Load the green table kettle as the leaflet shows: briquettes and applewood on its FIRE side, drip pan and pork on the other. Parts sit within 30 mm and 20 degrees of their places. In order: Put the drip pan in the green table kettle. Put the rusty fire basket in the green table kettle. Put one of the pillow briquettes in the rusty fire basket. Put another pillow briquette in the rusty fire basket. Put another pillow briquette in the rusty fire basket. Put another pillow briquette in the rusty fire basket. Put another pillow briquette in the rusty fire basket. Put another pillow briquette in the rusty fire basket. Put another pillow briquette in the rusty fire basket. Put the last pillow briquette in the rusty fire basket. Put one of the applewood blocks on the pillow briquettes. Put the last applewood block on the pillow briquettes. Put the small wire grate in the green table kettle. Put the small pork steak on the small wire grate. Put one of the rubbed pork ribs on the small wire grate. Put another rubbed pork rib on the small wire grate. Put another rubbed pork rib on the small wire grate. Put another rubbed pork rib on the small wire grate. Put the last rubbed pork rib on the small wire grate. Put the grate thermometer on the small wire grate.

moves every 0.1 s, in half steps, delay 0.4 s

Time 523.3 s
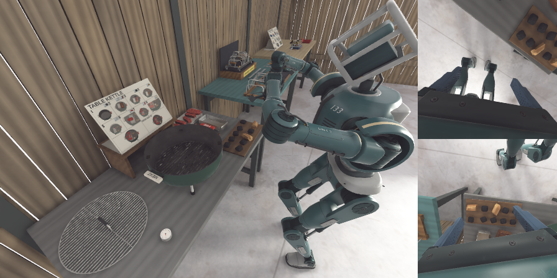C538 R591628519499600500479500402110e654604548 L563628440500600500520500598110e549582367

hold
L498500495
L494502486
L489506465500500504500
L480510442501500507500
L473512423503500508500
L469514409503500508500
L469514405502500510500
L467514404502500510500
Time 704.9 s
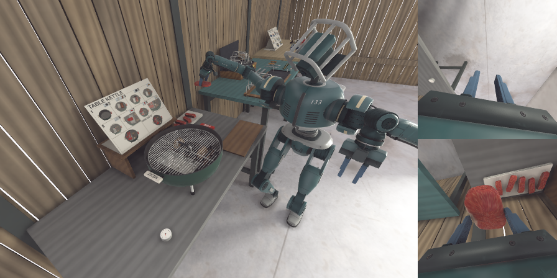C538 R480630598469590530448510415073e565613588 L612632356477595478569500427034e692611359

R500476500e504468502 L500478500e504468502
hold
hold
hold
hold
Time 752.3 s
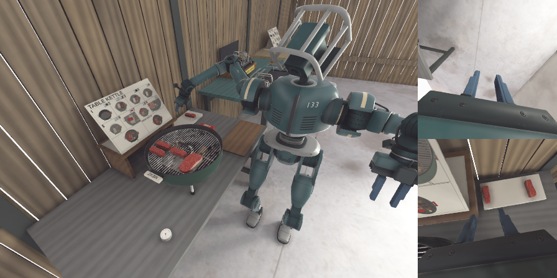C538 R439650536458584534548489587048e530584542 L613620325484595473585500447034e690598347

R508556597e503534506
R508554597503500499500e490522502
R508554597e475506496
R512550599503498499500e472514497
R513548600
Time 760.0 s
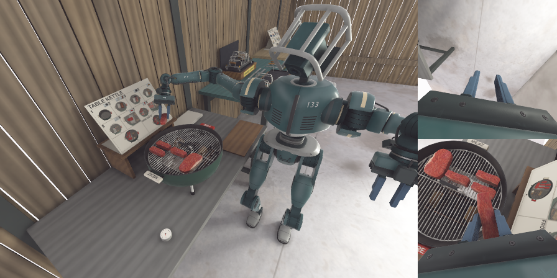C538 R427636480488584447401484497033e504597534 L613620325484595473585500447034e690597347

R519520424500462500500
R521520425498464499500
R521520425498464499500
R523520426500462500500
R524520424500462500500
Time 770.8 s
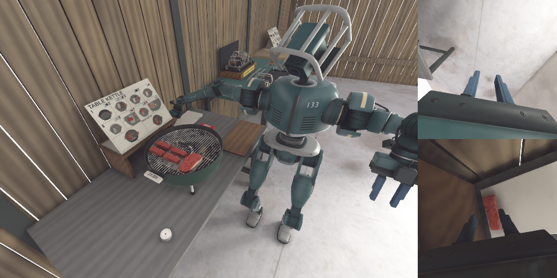C538 R414691553450587500551529581049e510619536 L613620325484595473585500447034e690598347

R501524498
R500520500
R500514500500500500493
R500508500
R502504501500502500493
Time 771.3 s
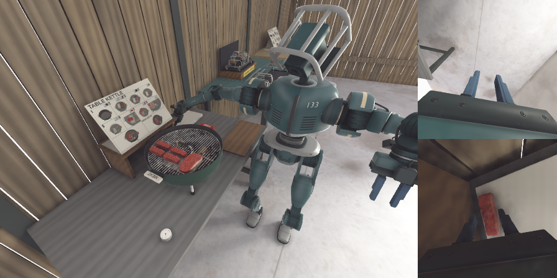C538 R413700553450587500551529581049e508625533 L613620325484595473585500447034e690598347

hold
R500500500500500500493
R500500500
hold
R500500500500500500493
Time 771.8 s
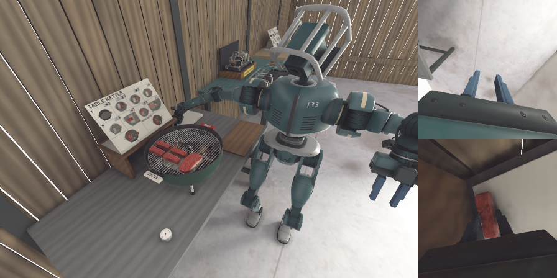C538 R413703553450586500551529581037e507627532 L613620325484595473585500447034e690598347

hold
R500500500500500500493
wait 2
R500492500
R500482500
R500462500
R500442500
R500426500
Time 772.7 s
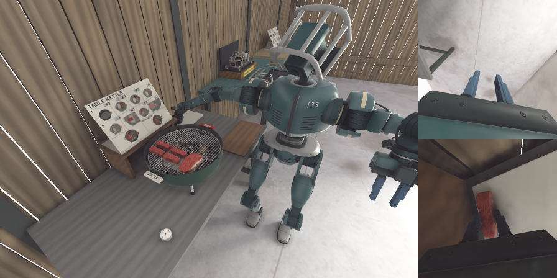C538 R413703553450587500551529581032e507627532 L613620325484595473585500447034e690598347

R502420501e517458520
R505418496e519458519
R510418489e528456519
R519416481e535450520
R526412471e539448520
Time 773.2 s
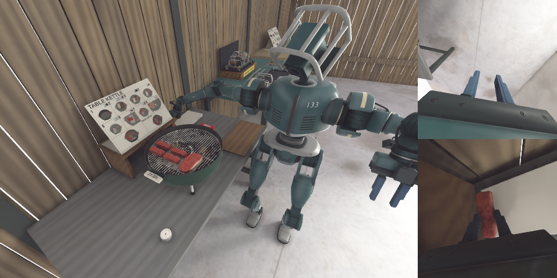C538 R413689553450587500551529581032e510618536 L613620325484595473585500447034e690598347

R530406468e544448516
R527402469e539448511
R526398473e532452508
R523398474e529458504
R521396477e524458501
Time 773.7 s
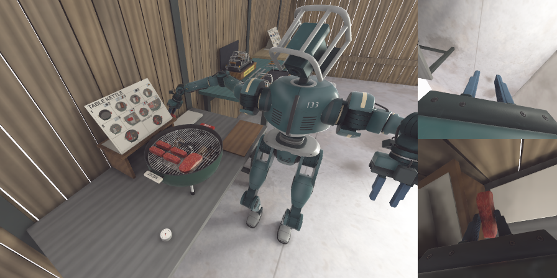C538 R418666548450587501551529581032e518606541 L613620325484595473585500447034e690598347

R522400475e521462499
R527410469
R535428459
R545458444
R554486431e540498505
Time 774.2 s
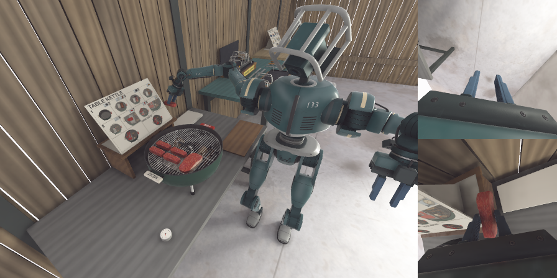C538 R425639541450587500551529581032e527593543 L613620325484595473585500447034e690598347

R560508421499500497500e533554515
R561518414e514594516
R556522410e508582511
R552522405500500500500e500552504
R547524401e480548499 Le502498501
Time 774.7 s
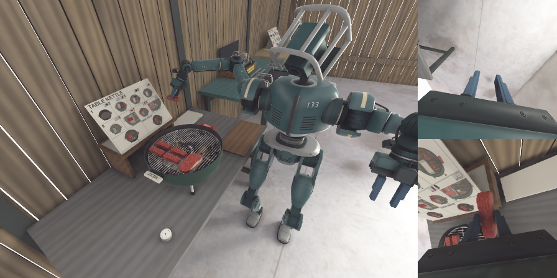C538 R436626527450586501551529581032e536585543 L613620325484595473585500447034e690598347

R539522399e466534496
R531524399e453506491
R523522395e436490489
R515522393e418486480
R506522393500500500500e403476470
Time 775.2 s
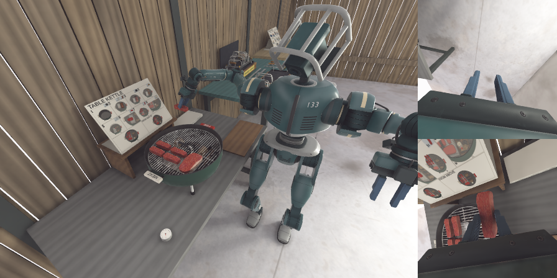C538 R451632502450586501552529581032e537603546 L613620325484595473585500447034e690597347

R497522394
R490522393500500500500
R480520395
R474518394
R471518397500500500500
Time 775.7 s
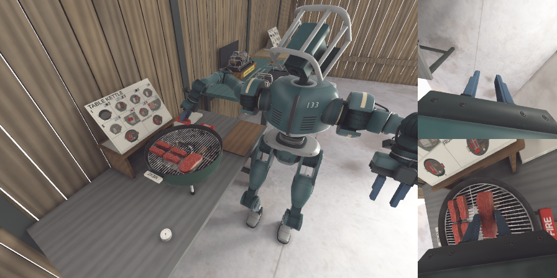C538 R455638474450587501552529581032e519601541 L613620325484595473585500447034e690598347

R467520399
R463518399
R458518399
R456518403
R458520408
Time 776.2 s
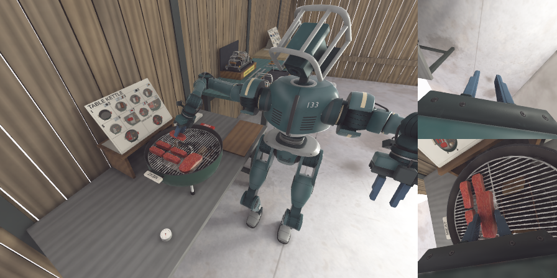C538 R450643448451587501552529580032e489600522 L613620325484595473585500447034e690598347

R464522422499500502500
R472524442e480510442
R482520466e490500468
R490512485
R497506496
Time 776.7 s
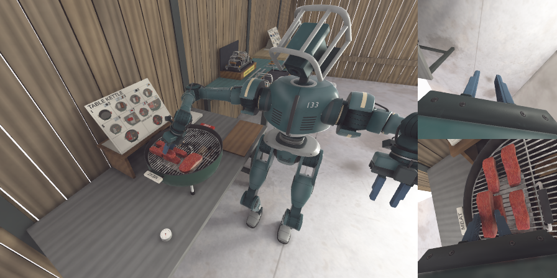C538 R438650420451587501552529580032e473605497 L613620325484595473585500447034e690598347

R500502500
hold
hold
R500506500
R498512499
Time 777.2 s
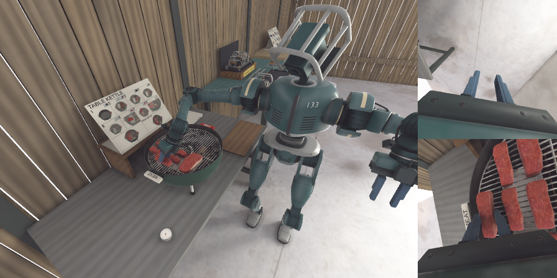C538 R435654413450587501552529580032e470607488 L613620325484595473585500447034e690598347

R499520497
R501526498
R500528500
R500526500
R500520500
R500512500
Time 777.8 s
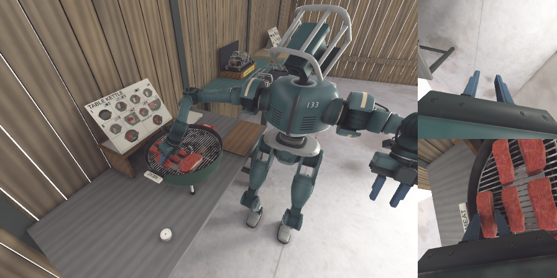C538 R435657413450587501552529580032e470607488 L613620325484595473585500447034e690598347

R500506500
hold
hold
R500502500502500501510
hold
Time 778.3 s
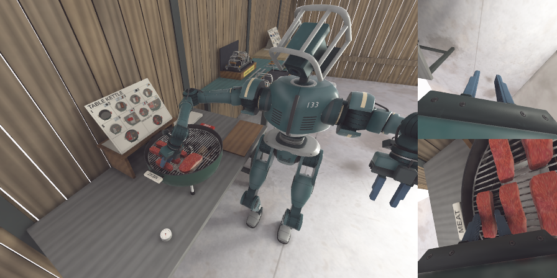C538 R435662413450587500552529580032e470609487 L613620325484595473585500447034e690598347

hold
hold
R500496500
R500488500
R504474497499500497500
R507458495500498496500
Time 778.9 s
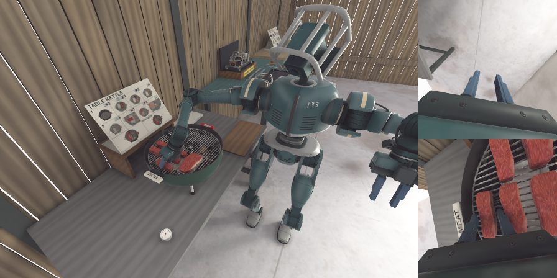C538 R435663413450587501552529580042e470609487 L613620325484595473585500447034e690598347

R519452485502496492500
R536460469506492485500
R553472455508486477500
R566484447509482471500
R574492441508480468500
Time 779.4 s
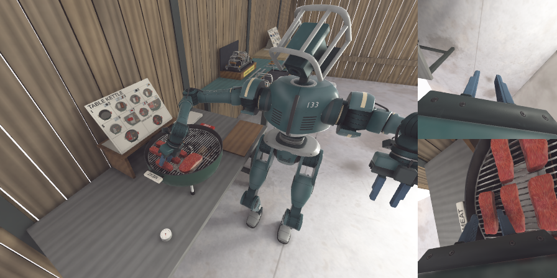C538 R435659412451587501552529580042e470608487 L613620325484595473585500447034e690598347

R574494440506478467500
R574494440504478466500
R577494439502478467500e500496439
R577492439502478467500
R574492440502478467500
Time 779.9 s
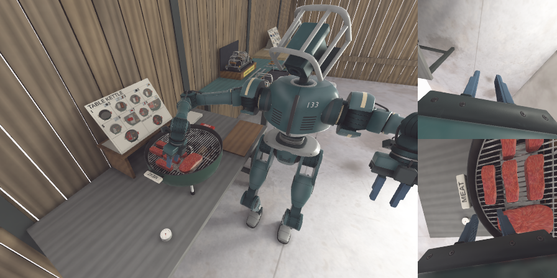C538 R450651401471596501545512588042e468607475 L613620325484595473585500447034e690598347

R575492438500478466500
R576492441497478467500
R576490441495478466500
R574490440494478468500
R571490442493480469500
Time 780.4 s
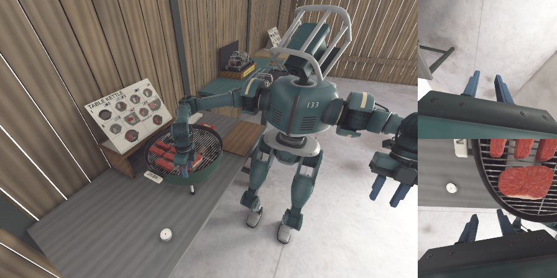C538 R471649384501600501528498596042e468608458 L613620325484595473585500447034e690598347

R565490448494482472500
R551492459494486477500
R533496472496492487500
R516498486497496492500
R506500497
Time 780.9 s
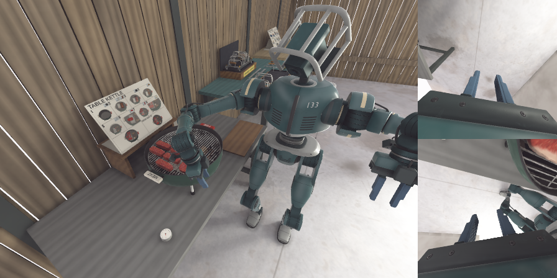C538 R491646368531595501507497600042e472610441 L613620325484595473585500447034e690598347

hold
R500500500
hold
B502501498
B509504490
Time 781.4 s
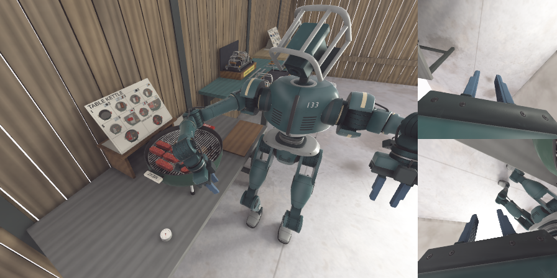C538 R499645362542591501499499600042e475612435 L613620325484595473585500447034e690598347

B520509480
B531514469
B541518460
B548520452
B555522446
B559524442
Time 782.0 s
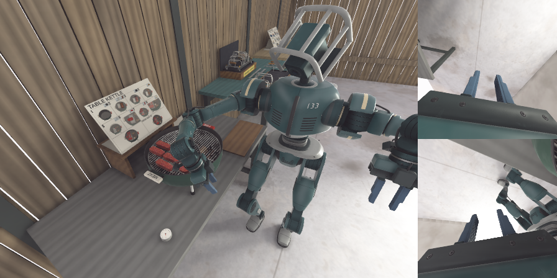C538 R496645361542591500502500600042e474612434 L609620321483595473583500445034e687598341

B562525439
B562525438
B561525439
B558523442
B553521448
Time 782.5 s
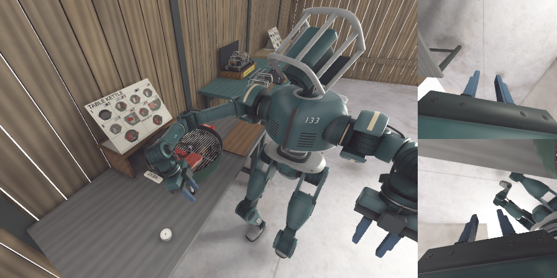C538 R476645353541591492520499598042e468612429 L580620293478595477572500430034e660598299

B546519455
B537516463
B527512471
B517508482
B507503493
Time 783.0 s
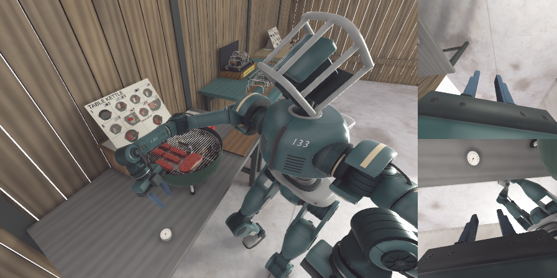C538 R452645349539591484539499592042e459612425 L542620269474595482556500417034e618598256

hold
hold
hold
hold
hold
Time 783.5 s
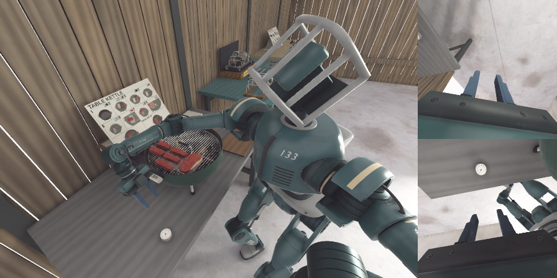C538 R439645349537591480549499587042e455612424 L520620260473595485547500412034e598598241

hold
R500510500499496502530
R497524501501492503500
R496546503500482504500
R495564502501476507500
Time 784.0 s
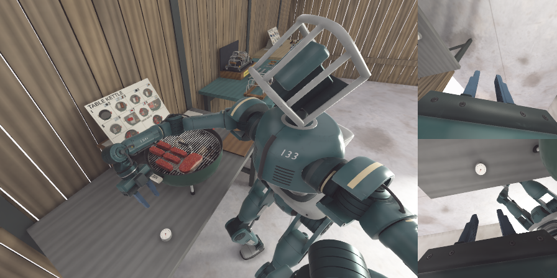C538 R440645349537591480549499587042e455612424 L520620260472595485547500412034e599598242

R495566502501476507500
R496556503500478504500
R497550501500480504500
R496550500500480504500
R495550502502480505500
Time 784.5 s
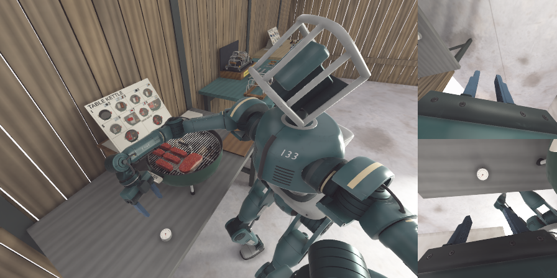C538 R439654349536592485538501592072e456615423 L520620260472595485547500412034e599598241

R496550503500480504500
R497550501500480504500
R497554501500480504500
R495572502502474505500
R492588503502466505500
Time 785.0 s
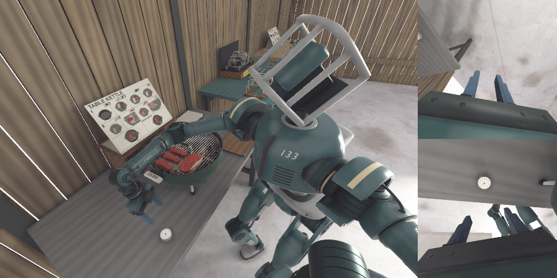C538 R438670350534594493517501599072e456620420 L520620260472595485547500412034e599598241

R494588503503468504500
R495576502501474503500
R497552501501484503500
R498530499499492502500
R498512499500498500500
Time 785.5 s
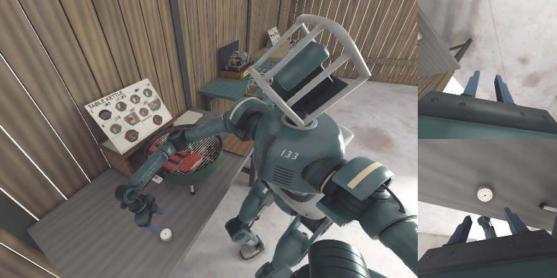C538 R437688351532595502492501600072e458625414 L520620260473595485547500412034e599598241

R500504500
hold
hold
R500508500
R504516497
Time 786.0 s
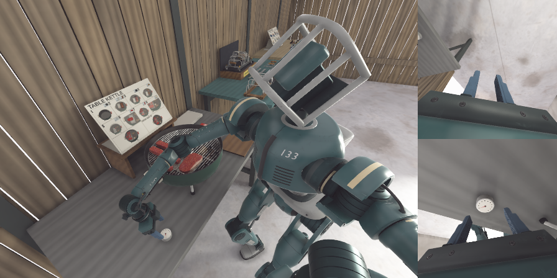C538 R436698351531595506482500598072e460630409 L520620260472595485547500412034e599598241

R506528497
R506534497
R505534498
R504530497
R501526498
R500522500
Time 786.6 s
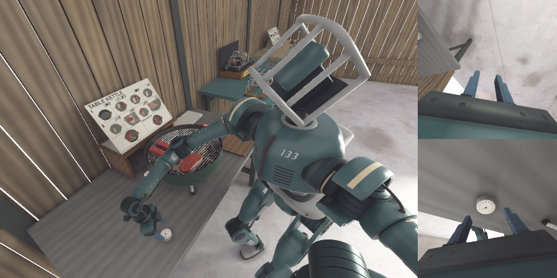C538 R437702350531595506482500598072e461631408 L520620260472595485547500412034e599598241

R500518500
R500512500499500502460
R500508500499500502460
R500504500500500500460
R500502500500500500460
